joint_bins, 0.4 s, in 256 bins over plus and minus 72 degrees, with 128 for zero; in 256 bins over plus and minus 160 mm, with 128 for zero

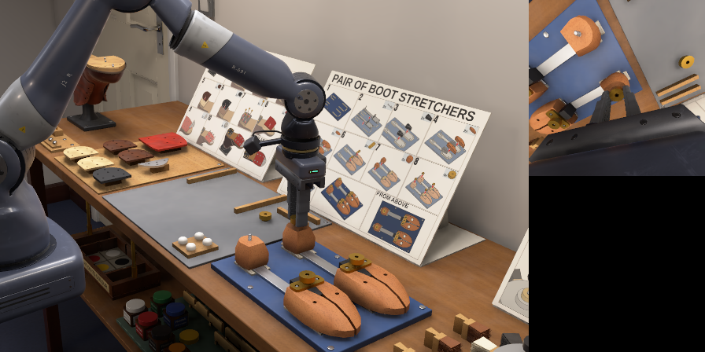R joints 31 44 75 0 61 166, 497 -263 75, 0 0 -100, 29 96 0, 25. Torso joints 456. Base. Camera -248 -1079 577, 59 72 -36, 78 -63 2

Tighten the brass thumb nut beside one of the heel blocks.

128 128 128 128 128 128 92 128 128 128 128
